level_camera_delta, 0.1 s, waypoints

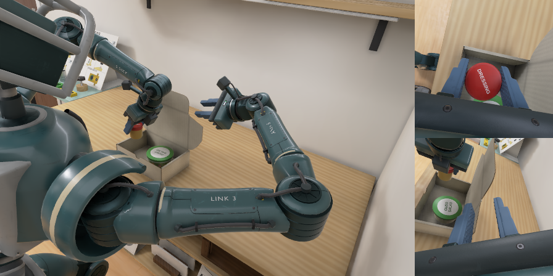R 12 355 764, -69 35 63, 37 -58 73, 30. L -211 465 819, -45 83 32, 58 0 81, 44. Base. Camera 597, 4 51 86, 100 -8 0

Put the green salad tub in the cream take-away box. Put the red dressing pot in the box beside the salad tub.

R494496516470507544500 L500500500500500500496 B500500500
